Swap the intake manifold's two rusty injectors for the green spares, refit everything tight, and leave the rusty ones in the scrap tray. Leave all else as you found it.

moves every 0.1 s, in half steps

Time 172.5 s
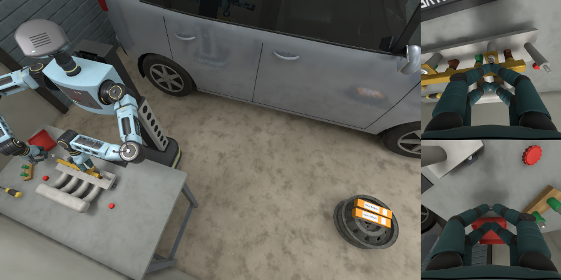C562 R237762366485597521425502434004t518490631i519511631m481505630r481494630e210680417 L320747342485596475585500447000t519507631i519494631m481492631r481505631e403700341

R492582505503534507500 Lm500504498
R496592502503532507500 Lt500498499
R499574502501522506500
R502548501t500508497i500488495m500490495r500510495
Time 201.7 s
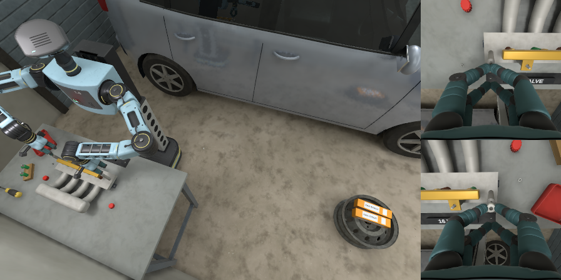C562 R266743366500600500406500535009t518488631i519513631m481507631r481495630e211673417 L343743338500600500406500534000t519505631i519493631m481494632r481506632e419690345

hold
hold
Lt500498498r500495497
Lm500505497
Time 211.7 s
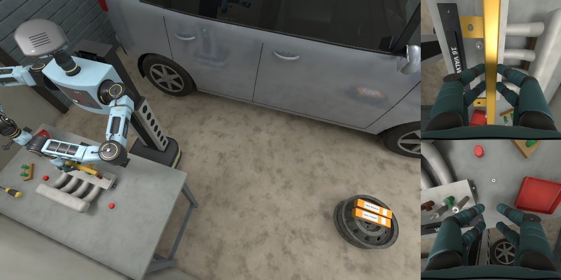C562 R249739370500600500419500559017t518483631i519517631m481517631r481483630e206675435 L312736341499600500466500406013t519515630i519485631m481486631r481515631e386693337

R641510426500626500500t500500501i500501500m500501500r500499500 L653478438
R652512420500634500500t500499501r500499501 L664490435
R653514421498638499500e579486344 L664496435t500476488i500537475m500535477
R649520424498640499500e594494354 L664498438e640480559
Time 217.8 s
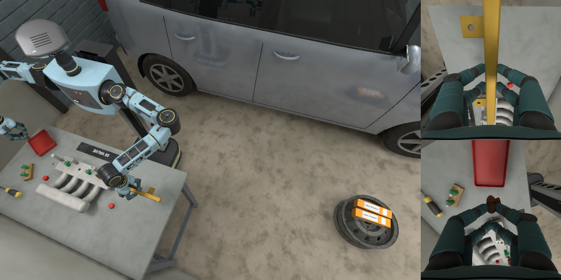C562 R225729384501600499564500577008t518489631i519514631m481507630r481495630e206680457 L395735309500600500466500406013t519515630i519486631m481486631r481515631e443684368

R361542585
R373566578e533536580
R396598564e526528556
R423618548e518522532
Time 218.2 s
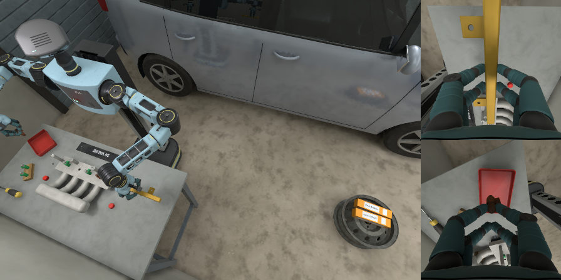C562 R205741396501600499564500577008t518489631i519514631m481507630r481495630e211686472 L395735309500600500466500406013t519515630i519486631m481486631r481515631e443684368

R454614532e508508514
R476590520e502504504
R490556512e500500500
Lt500478490i500538474m500536475
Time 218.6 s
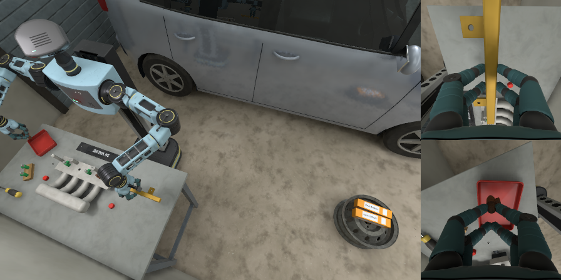C562 R200755398501600500564500577008t518489631i519514631m481507630r481495630e212688473 L395735309500600500466500406013t519515630i519486631m481486631r481515631e443684368

hold
hold
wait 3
R500500500
hold
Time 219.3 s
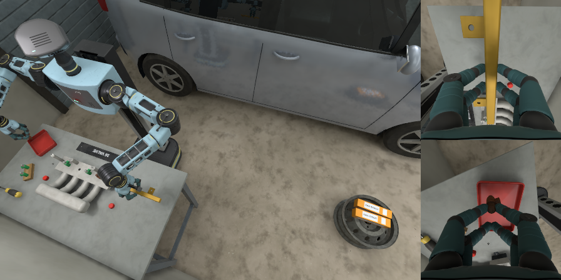C562 R200756399500600500564500577008t518489631i519514631m481507630r481495630e212688473 L395735309500600500466500406013t519515630i519486631m481486630r481515631e443684368

R502500501
hold
hold
R498516503
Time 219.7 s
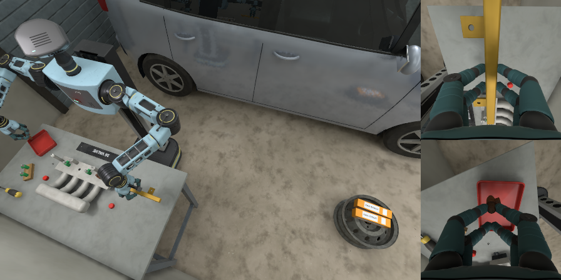C562 R200756398500600500564500577008t518489631i519514631m481507630r481495630e212688473 L395735309500600500466500406013t519515630i519486631m481486630r481515631e443684368

R498536503
R498554503
R502560501
R510548495
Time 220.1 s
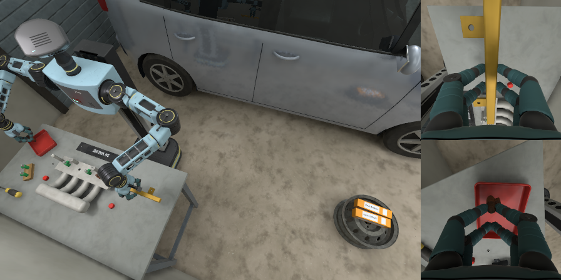C562 R200765398500600500564500577008t518489631i519514631m481507630r481495630e211687471 L395735309500600500466500406013t519515630i519486631m481486630r481515631e443684368

R520530487
R527516479
R531512477
R531518477
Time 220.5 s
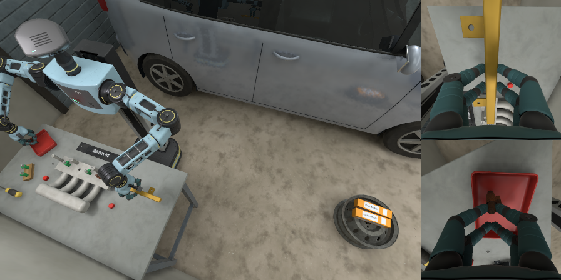C562 R205768395500600500564500577008t518489631i519514631m481507630r481495630e209686467 L395735309500600500466500406013t519515630i519486631m481486630r481515631e443684368

R528524478
R524530480
R521534482
R516532486
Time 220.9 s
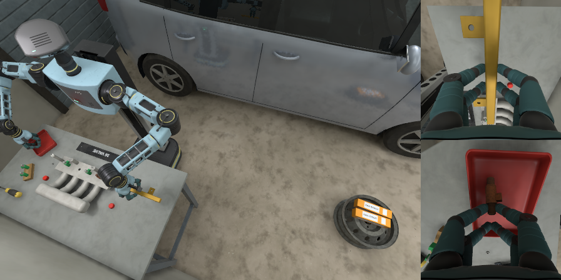C562 R209773391500600500564500577008t518489631i519514631m481507630r481495630e207685461 L395735309500600500466500406013t519515630i519486631m481486630r481515631e443684368

R513528491t500506498i500489495m500492496r500508496
Rt500502500i500496499m500497499r500503499
Rt500499500i500501500m500501500r500499500
Rt500497500i500503500m500503500r500497500
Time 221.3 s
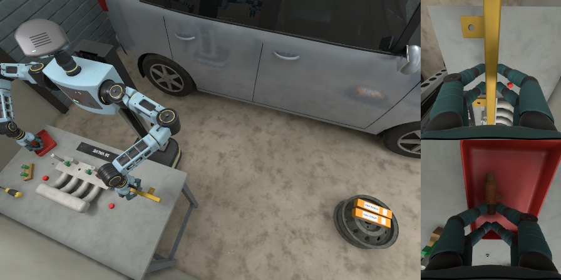C562 R210776390500600500564500577011t518488631i519515632m481508631r481494631e206685458 L395735309500600500466500406013t519515630i519486631m481486630r481515631e443684368

Rt500495500i500505500m500505500r500495500
Rt500491499i500508499m500510500r500488500
Rt500494499i500504499m500510500r500489500
Rt500497500i500501500r500491500
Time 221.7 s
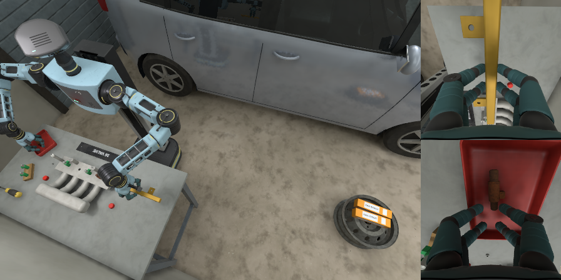C562 R210776390500600500564500577024t518480630i519521631m481517631r481484631e206685458 L395735309500600500466500406013t519515630i519486631m481486630r481515631e443684368

Ri500499500
hold
R501500503
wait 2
R501478503500492500500t500502499i500496499m500497499r500503499
R500454500500482500500t500506498i500491497m500492498r500508498
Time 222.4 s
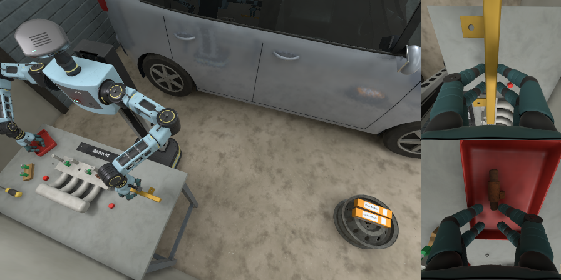C562 R210775390500600500564500577023t518480631i519520631m481519630r481481631e207685458 L395735309500600500466500406013t519515630i519486631m481486630r481515631e443684368

R500420486500462500500t500502500i500497500m500498500r500502500
R497400467500440500500t500503500i500495499m500495499r500505499
R497410430500414500500t500498501i500503501m500503501r500497501
R493434394500396500500i500503501m500503501
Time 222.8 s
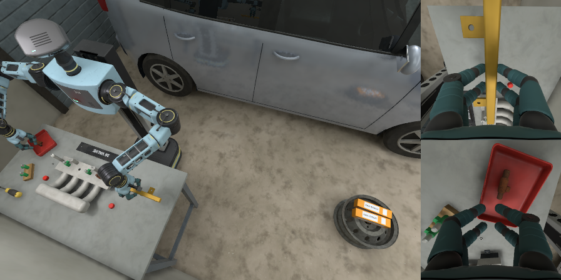C562 R210761385500600500538500593014t518484630i519514630m481515630r481485630e207683458 L395735309500600500466500406013t519515630i519486631m481486630r481515631e443684368

R492468365500386500500
R492494358500386500500
R495508381500404500500
R497514415497428501500
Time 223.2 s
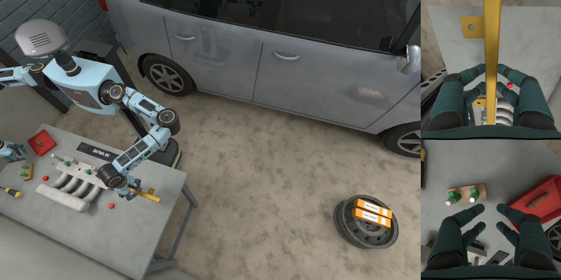C562 R209758363501600501475499597019t518482631i519517631m481518631r481482631e205680436 L395735308500600500466500406013t519515630i519486631m481486630r481515631e443684368

R500510455497458501500
R500506481
hold
hold
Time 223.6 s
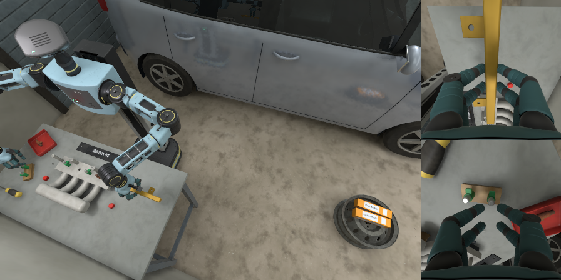C562 R209759357500600500458500591019t518482631i519518631m481518631r481482631e206680429 L395735309500600500466500406013t519515630i519486631m481486630r481515631e443683368

hold
hold
R500514504
R501530506
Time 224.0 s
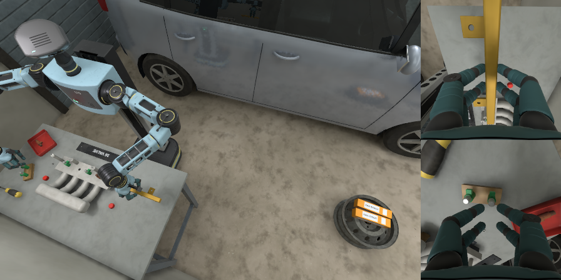C562 R209760356500600500458500591019t518482631i519518631m481518631r481482631e206680429 L395735309500600500466500406013t519515630i519486631m481486630r481515631e443684368

R501540506
R500540504t500504500i500495500m500496500r500504500
R500528504
Rt500504500m500496500
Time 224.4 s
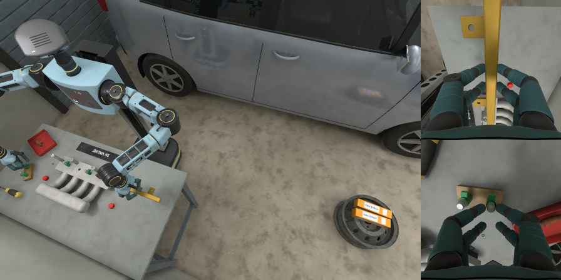C562 R209766357500600500458500591013t518485631i519515631m481515631r481485631e207682428 L395735309500600500466500406013t519515630i519486631m481486630r481515631e443684368

Rt500504500i500495500m500496500r500504500
Rt500499500i500500501m500496500r500504500 Lt500478491r500464476
Rt500499500i500501500m500496500r500504500
R499500502i500500499m500496500r500504500
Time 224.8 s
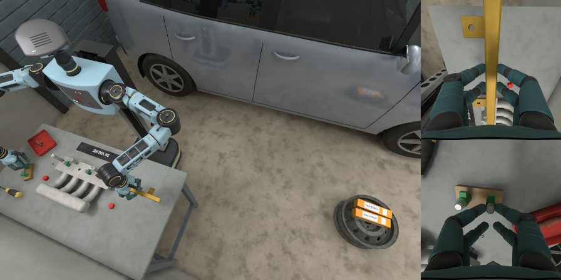C562 R209767357500600500458500591012t518485631i519514632m481511631r481489631e207683428 L395735309500600500466500406013t519515631i519486631m481486630r481515631e443684368

Rm500496500r500504500
Rm500496501r500504501
Rm500496500r500504500
Rt500501500i500499500m500499500r500501500
Rt500505498i500493498m500494497r500506497
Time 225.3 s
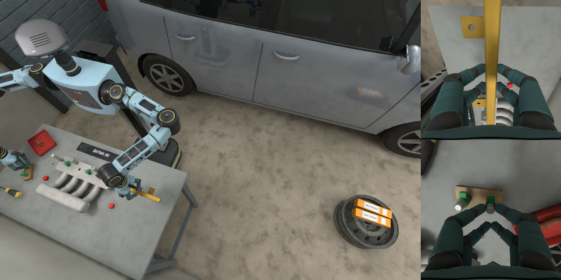C562 R209767357500600500458500591012t518485631i519514631m481507631r481493631e207683428 L395735309500600500466500406013t519515631i519486631m481486630r481515631e443684368

Rt500508497i500488496m500490495r500510495
Rt500509497i500487495m500488494r500512494
hold
hold
R501476503
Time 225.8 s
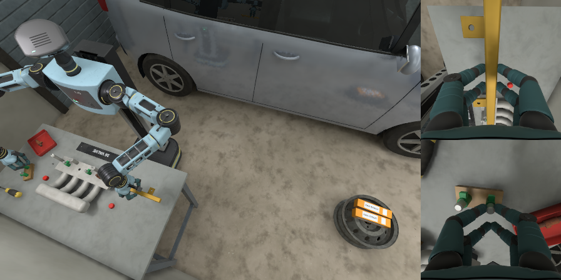C562 R209767357500600500458500591008t518487631i519512631m481506630r481494630e207683428 L395735309500600500466500406013t519515631i519486631m481486630r481515631e443684368

R503450502499502502500
R512410500499508502500
R527382498500520500500
R561382493500544500500
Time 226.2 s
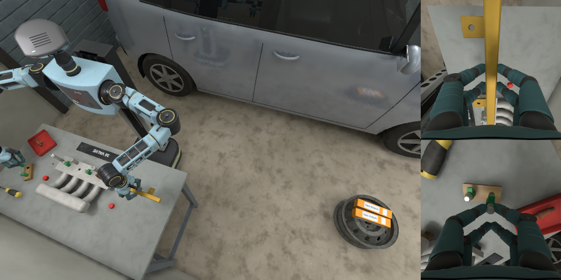C562 R211755356499600499462500592008t518487631i519512631m481506630r481494630e206679431 L395735309500600500466500406013t519515631i519486631m481486630r481515631e443684368

R596400487501572498500
R630434480501596498500e512470455
R651464474501614498500e518470438
R664484473501622498500
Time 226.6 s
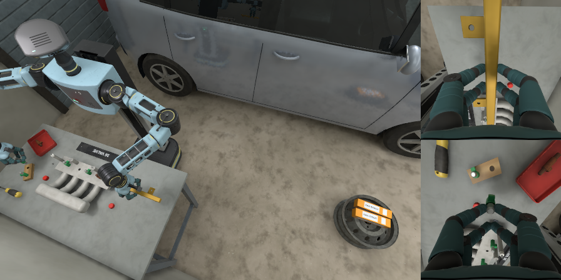C562 R230742353499600499509501600008t518487631i519512631m481506630r481494630e208674426 L395735309500600500466500406013t519515631i519486631m481486630r481515631e443684368

R668494473501626498500
R671498475498626499500
R671500475498628499500
R671504475499628497500
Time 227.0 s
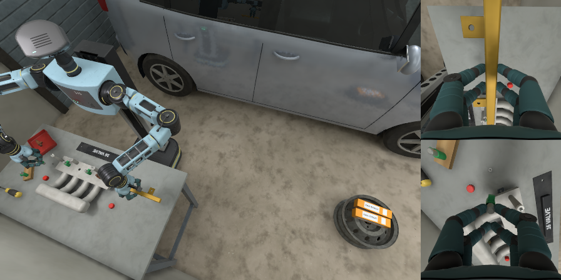C562 R258741349499600499573501568008t518487631i519512631m481506630r481494630e214671410 L395735309500600500466500406013t519515631i519486631m481486630r481515631e443684368

R669510476499628497500e578488391
R654530476499624497500e587496396
R635550481499616497500e585508409
R596562487498592496500e564522436
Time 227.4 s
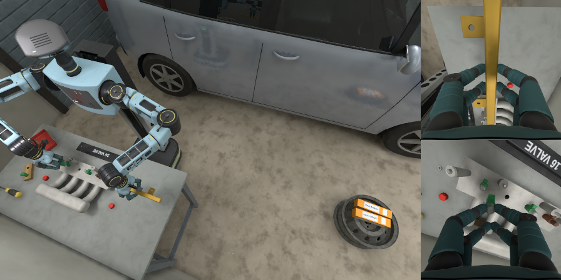C562 R284745345499600500600501503008t518487631i519512631m481506630r481494630e228670393 L395735308500600500466500406013t519515631i519486631m481486630r481515631e443684368

R560560495498566496500e543530458
R529542499
R511522502498516499500
R503506502498506499500
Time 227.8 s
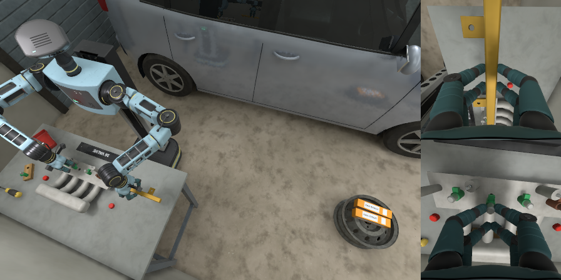C562 R291753344500600500597500475008t518487631i519512631m481506630r481494630e234674388 L395735309500600500466500406013t519515631i519486631m481486630r481515631e443684368

R501500503
hold
hold
hold
hold
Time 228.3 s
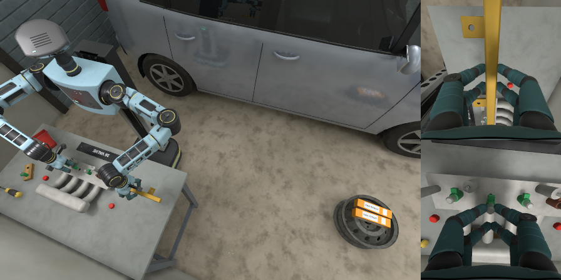C562 R292753344500600500597500474008t518487631i519512631m481506630r481494630e234674388 L395735309500600500466500406013t519515631i519486631m481486630r481515631e443684368

R497498505
hold
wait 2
R500504504
R500510504
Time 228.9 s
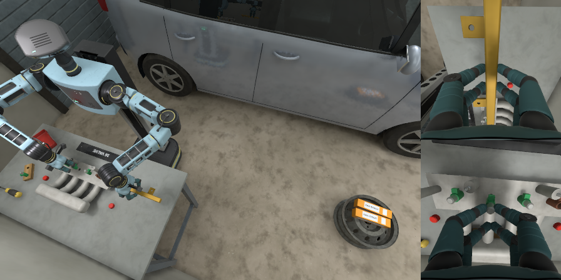C562 R292753344500600500597500474008t518487631i519512631m481506630r481494630e234674388 L395735309500600500466500406013t519515631i519486631m481486630r481515631e443684368

R500514504
R500516504
R500514504
R500512504
